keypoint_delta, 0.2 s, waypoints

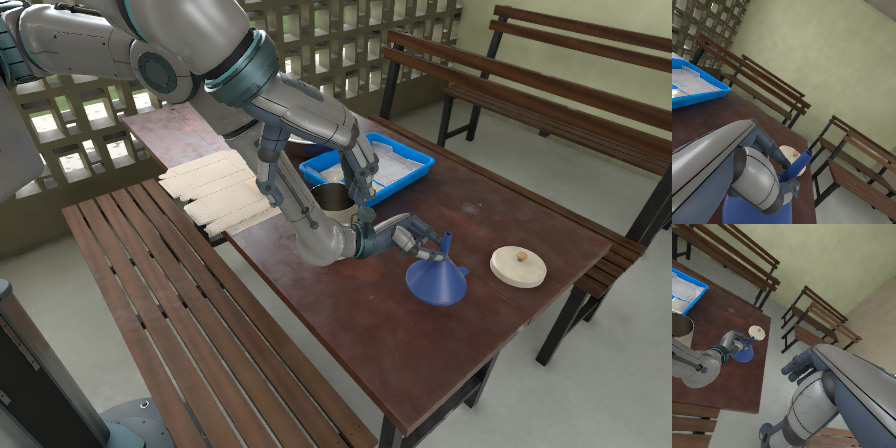R -20 244 366, 0 100 0, 96 0 28, 69, tips 15 6 122, 21 90 122, 4 89 123, -12 89 120, -28 92 103. L 194 498 555, 89 32 -33, -35 0 -94, 1, tips 15 -30 122, 16 -58 121, 7 -33 72, -8 -28 67, -17 -30 59. Camera 624, 1 62 78, 100 -1 0

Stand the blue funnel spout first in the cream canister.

R525505547507500505495500496t500501500i500495501m500496500r500497500l500494503 L498439523469500454474500441t501492498i501507498m500501501r500500499l501500501
